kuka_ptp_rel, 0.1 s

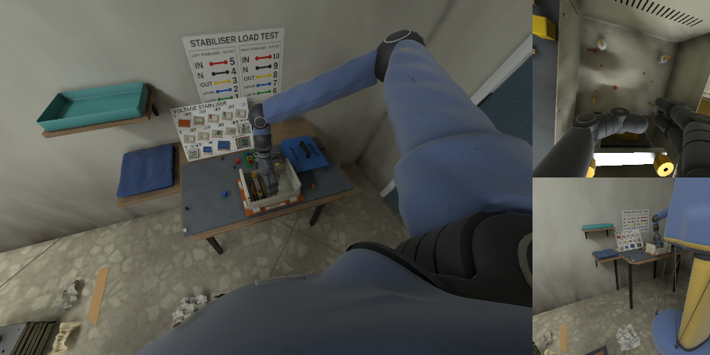R joints 94 35 -119 111 -68 2 -23, 623 -184 845, -16 -2 -99, -98 -11 17, 22, tips 0 22 142, 15 65 179, -15 67 178. Torso joints 774. Base. Head -17 53. Camera 129 -28 1582, 58 -18 -80, -30 -96 0

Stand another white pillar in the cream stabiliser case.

PTP_REL {A1 -0.08, A2 -0.02, A3 -0.02, A4 -0.07, A5 0.04, A6 -0.05, A7 -0.05}
GRIP(21.7)
